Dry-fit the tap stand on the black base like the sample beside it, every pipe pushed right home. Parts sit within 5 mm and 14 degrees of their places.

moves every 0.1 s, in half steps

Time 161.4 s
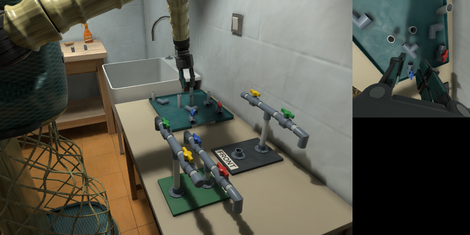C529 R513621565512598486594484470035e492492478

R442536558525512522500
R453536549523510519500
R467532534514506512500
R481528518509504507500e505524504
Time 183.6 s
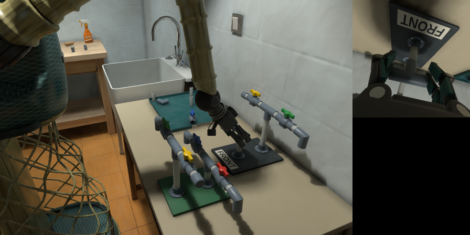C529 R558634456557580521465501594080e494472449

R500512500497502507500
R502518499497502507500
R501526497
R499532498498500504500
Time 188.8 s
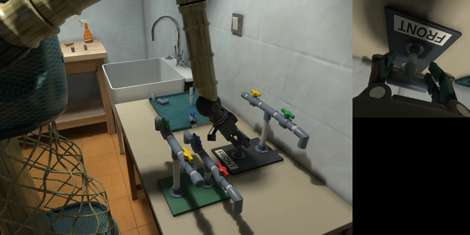C529 R558640456555581520465500594079e497477448

R499510503498498501500
hold
hold
hold
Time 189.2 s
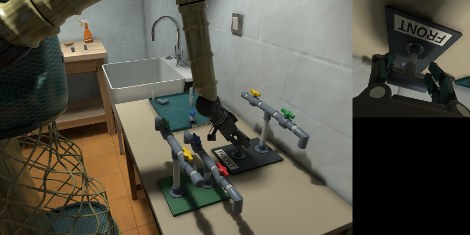C529 R558640456555581520464501593079e496477450

R498506501499500503515
R498504501
R500502500498500501500
hold
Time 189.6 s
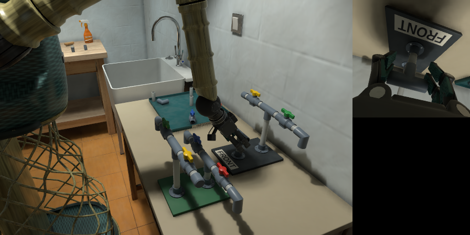C529 R558640456555581520464502593079e496477450

R500502500
hold
hold
hold
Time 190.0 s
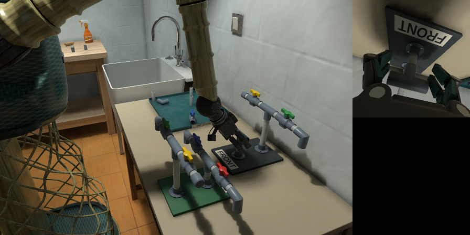C529 R558640456555581520464502593094e496477450

hold
hold
R500476500
R498450501
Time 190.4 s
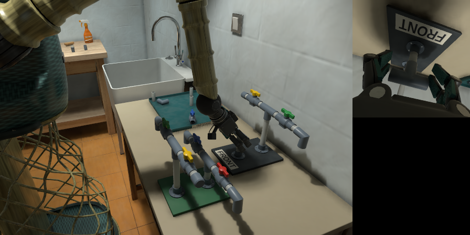C529 R559637456555581520464502593094e495476450

R498426504502504503500
R497414507505510509500
R498404513509516515500
R493398520512522521460
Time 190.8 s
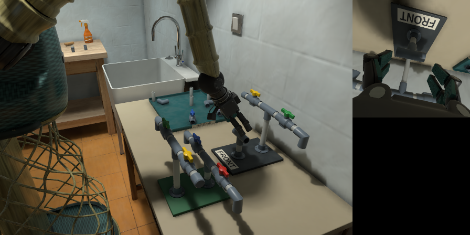C529 R558619458550584519473494596094e488460442

R491394531514526524460
R487398545515526526460
R484406559515526526465
R482414567513526525500
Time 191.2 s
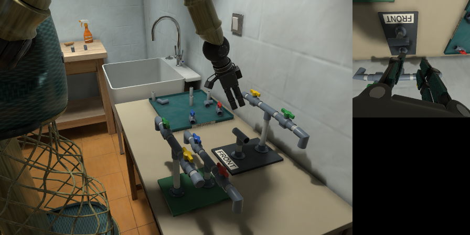C529 R554598468538590520495481598034e477444431

R479424578513526525500
R475434587514526524500
R474446593516526523500
R471456599517524525500
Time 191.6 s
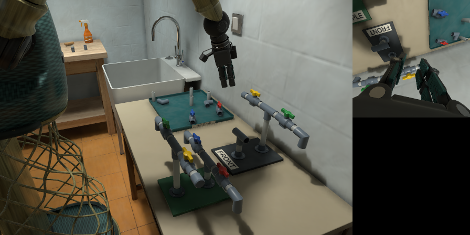C529 R549584486526594523518472594035e469437435

R471466603515524526500e494498525
R470476606514526524500e498504532
R469486609514526524500e504510537
R468492610516526523500e506514538
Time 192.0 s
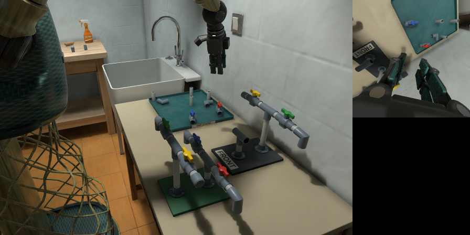C529 R543579509514595529541468586035e468437443

R468500607516526523500e512520539
R468510607516524523500e516528539
R468518607517524525500
R470522606517526525500
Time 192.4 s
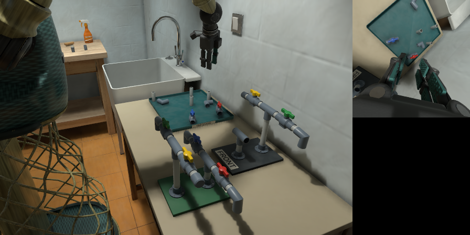C529 R536581532504592538561468572035e470442452

R471530603516526523500
R469538600516526523500
R471544599516526523500
R473552595516526523500
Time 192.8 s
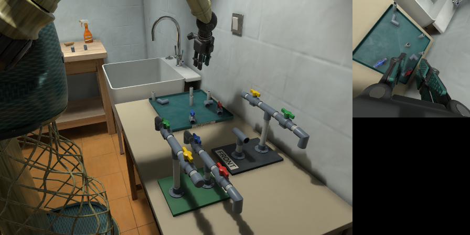C529 R529589554496588547579474555035e476452461

R474562590516526523500
R476568584516526523500
R478576576516526523500
R480582568516526523500
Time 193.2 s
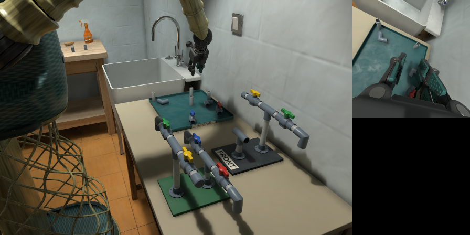C529 R524604572491581558592484537035e485468468

R484590559516526523500
R488596549515526521500
R490594534514524520500
R493584520512520516500
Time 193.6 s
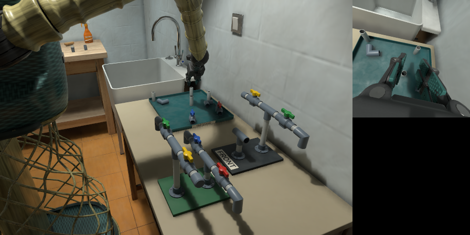C529 R522621581489574566598495521035e496491467

R498566508509514511500
R501544502506508506500
R502522499
R499508498
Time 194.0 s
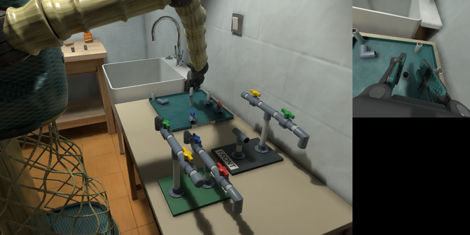C529 R522631582490571570599501514035e502504463

hold
hold
hold
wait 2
R497522502
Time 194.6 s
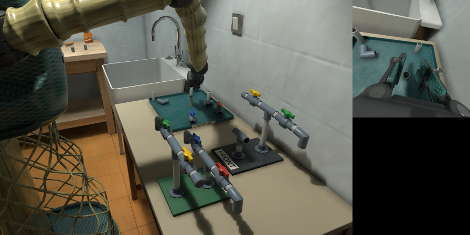C529 R521631582490571570599500514035e502504463

R495544503501498497500
R497554502
R500550500
R499542498
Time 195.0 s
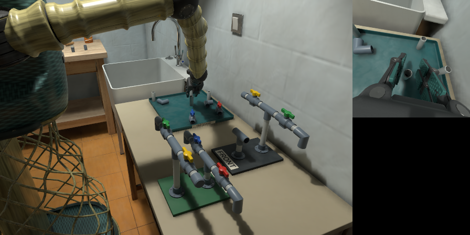C529 R521640582490571570599499515035e504513463

R497534499
R500520500
hold
hold
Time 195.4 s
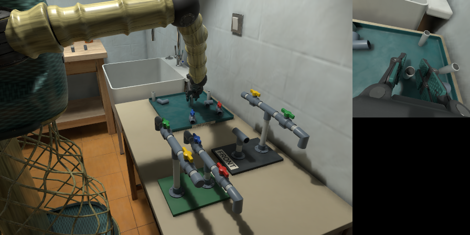C529 R521646582490571570599499515035e504518463

R498498501500500500465
hold
R500500500
hold
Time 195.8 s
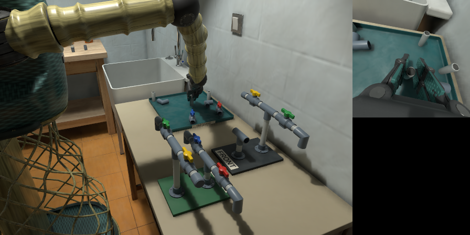C529 R521646582490571570599499515021e504518463

hold
hold
R500476500
R500454496501500502500
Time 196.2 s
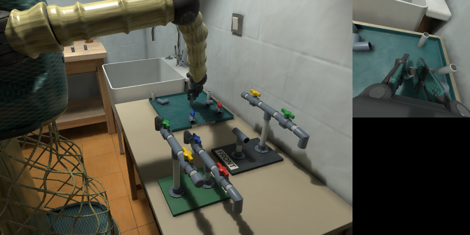C529 R521643582490571570599499514021e504517463

R510440473501506506500
R518444448501512513500
R528452430503518521500
R528462423505522527500
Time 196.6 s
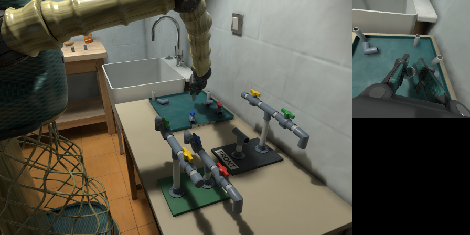C529 R525632571490568573599511504021e505506453

R528468418504524530500
R531468419503524528500
R531470419503524528500e506480420
R528474418503524528500e504484421
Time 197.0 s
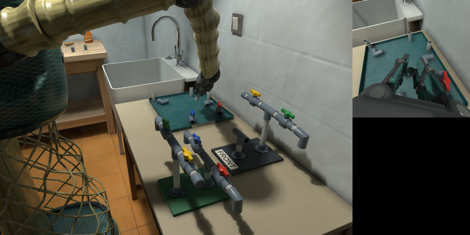C529 R531625553489564576594532487021e507502435

R530476417505524527500e500482426
R530476417505524527500e496478430
R531476416503524528500e494478431
R530478417503524528500e493478437
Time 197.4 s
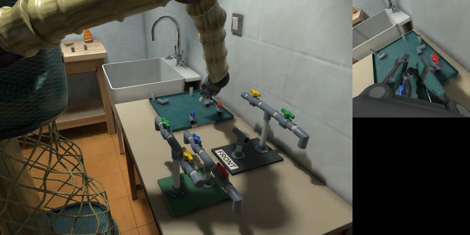C529 R538620535491559580581551471021e507498419

R530480417503524528500e490478441
R530482417504524526500e489480442
R531482416504524526500e488480444
R531482416503524528500e487482447
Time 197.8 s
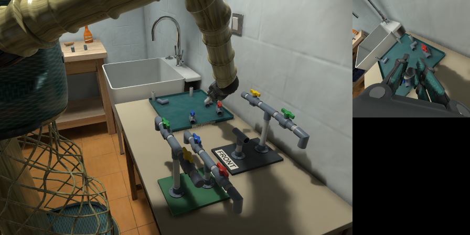C529 R544616516495555583563567460021e505493406

R531484416503524528500e486482450
R530486417503524528500
R531486416505524527500
R530488414505524527500
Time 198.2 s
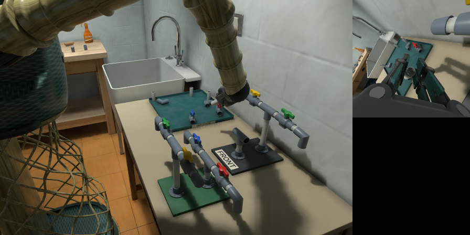C529 R551613498498552586539579453021e502490395

R530488414502524527500
R530490414502524527500
R531492416503526528500
R531494416505526527500
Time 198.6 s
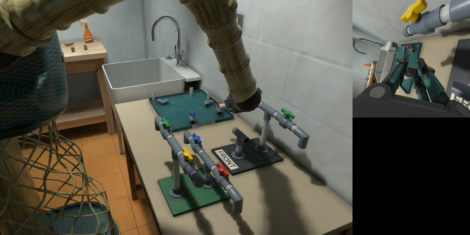C529 R558611479504550587512586450021e498487386

R530496414505524527500
R530500414503524528500
R531504416503524528500
R530506417504524526500
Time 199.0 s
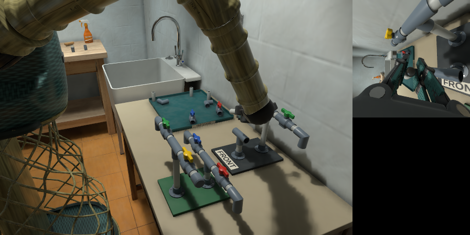C529 R564611463508549587489587452021e496486380

R529510415504524526500
R530514414503526528500
R531522419503526528500
R529530424502524527500
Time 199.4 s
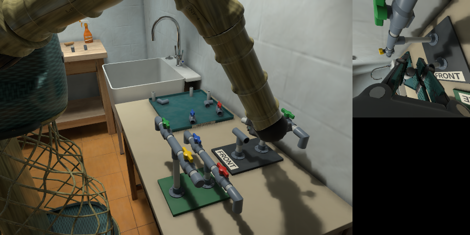C529 R571616442515549586459582461021e495488376

R525544429502524527500
R520556439504526526500
R514566457504524523500
R507566477502518520500
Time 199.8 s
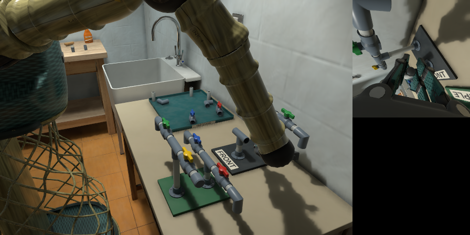C529 R575628430520549585439574471021e498497374

R503554493501512513500
R499536503500508507500
R497518502
hold
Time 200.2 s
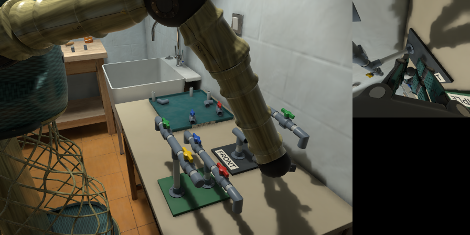C529 R575635430522550584434571475021e500504375

R498498501500500500500
hold
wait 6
R497498502
hold
